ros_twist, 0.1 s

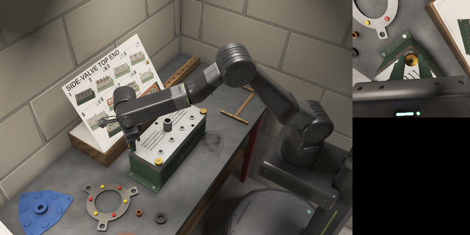R 575 405 158, -1 -1 -100, 82 -57 0, 28. Base. Camera -27 996 1149, 39 -58 -71, -82 -57 0

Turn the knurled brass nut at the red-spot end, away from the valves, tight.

twist: {linear: {x: 0.003, y: 0.000, z: -0.003}, angular: {x: 0.00, y: 0.00, z: 0.00}}
gripper: {position: 0.042}
cmd_vel: {linear: {x: 0.000, y: 0.000}, angular: {z: 0.00}}
